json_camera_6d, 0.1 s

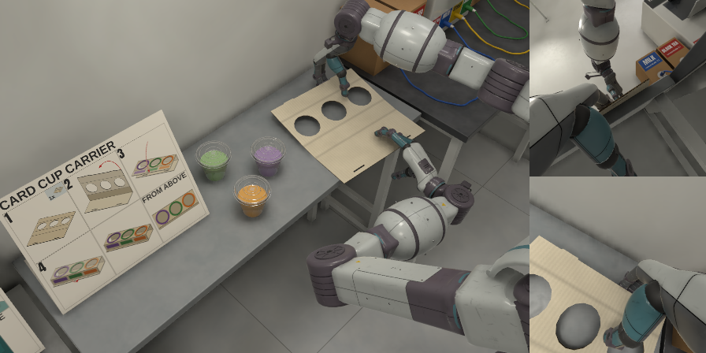R 214 -271 1674, 25 84 48, -56 -28 78, 70, tips 21 12 153, 30 103 155, 6 103 155. L 373 -64 1610, -52 -13 84, 33 88 34, 119, tips 22 14 152, 30 -134 152, 5 -135 153. Base. Camera 1982, 0 -65 -76
{"right": {"position": [0.214, -0.271, 1.674], "rotation": [-0.787, 0.463, -0.407, -0.564, -0.275, 0.778], "gripper": 0.070, "thumb": [0.021, 0.012, 0.153], "index": [0.030, 0.103, 0.155], "middle": [0.006, 0.103, 0.155]}, "left": {"position": [0.373, -0.064, 1.610], "rotation": [0.788, -0.456, 0.413, 0.330, 0.880, 0.341], "gripper": 0.119, "thumb": [0.022, 0.014, 0.152], "index": [0.030, -0.134, 0.152], "middle": [0.005, -0.135, 0.153]}, "base": [0.000, 0.000, 0.000]}

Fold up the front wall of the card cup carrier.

{"right": {"position": [0.214, -0.269, 1.676], "rotation": [-0.787, 0.465, -0.406, -0.562, -0.267, 0.783], "gripper": 0.071, "thumb": [0.022, 0.012, 0.153], "index": [0.030, 0.104, 0.155], "middle": [0.006, 0.104, 0.155]}, "left": {"position": [0.372, -0.061, 1.615], "rotation": [0.790, -0.452, 0.413, 0.337, 0.884, 0.324], "gripper": 0.113, "thumb": [0.022, 0.014, 0.152], "index": [0.030, -0.128, 0.154], "middle": [0.006, -0.129, 0.155]}, "base": [0.000, 0.000, 0.000]}
